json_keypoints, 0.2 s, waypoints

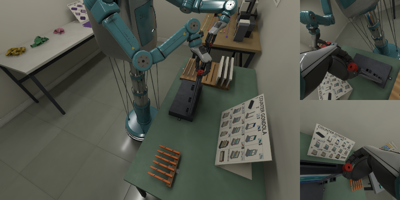R 479 -116 1145, 0 0 -100, 83 -56 0, 24, tips 15 26 124, 24 65 126, 7 66 125. L 480 215 1145, 0 0 -100, 43 90 0, 24, tips 14 -27 124, 24 -66 125, 6 -66 125. Base. Camera 502 -772 1600, -31 60 -74, 91 41 -5
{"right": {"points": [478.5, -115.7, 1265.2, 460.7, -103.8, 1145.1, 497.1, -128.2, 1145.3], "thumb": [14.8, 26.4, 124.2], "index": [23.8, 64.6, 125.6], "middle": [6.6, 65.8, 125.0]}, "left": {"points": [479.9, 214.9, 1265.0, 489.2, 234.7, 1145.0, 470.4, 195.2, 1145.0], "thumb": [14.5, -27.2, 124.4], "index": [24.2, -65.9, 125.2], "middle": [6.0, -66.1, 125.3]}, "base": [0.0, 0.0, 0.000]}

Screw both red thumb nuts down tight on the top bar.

{"right": {"points": [478.3, -115.3, 1265.3, 459.2, -102.9, 1145.3, 497.7, -128.6, 1145.4], "thumb": [14.7, 24.8, 124.3], "index": [23.9, 66.5, 125.8], "middle": [6.7, 67.6, 125.2]}, "left": {"points": [479.9, 215.0, 1264.2, 489.6, 236.2, 1144.2, 469.8, 194.5, 1144.1], "thumb": [14.5, -25.6, 124.4], "index": [24.1, -67.7, 125.4], "middle": [6.0, -67.7, 125.5]}, "base": [0.0, -0.1, 0.000]}
